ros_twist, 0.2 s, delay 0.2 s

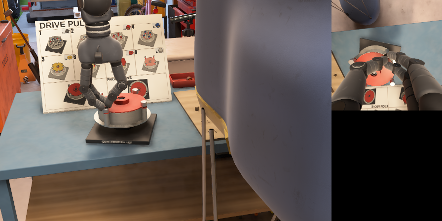R 553 280 118, 0 -1 -100, 26 97 -1, 0, tips 0 -8 175, 15 11 178, -15 4 175. Camera -428 410 534, 87 -26 -42, -30 -95 -2

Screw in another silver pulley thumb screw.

twist: {linear: {x: -0.005, y: -0.012, z: -0.001}, angular: {x: 0.00, y: -0.01, z: -1.09}}
gripper: {position: 0.000}
thumb: {thumb_x: 0.000, thumb_y: 0.000, thumb_z: 0.000}
index: {index_x: 0.000, index_y: 0.000, index_z: 0.000}
middle: {middle_x: 0.000, middle_y: 0.000, middle_z: 0.000}
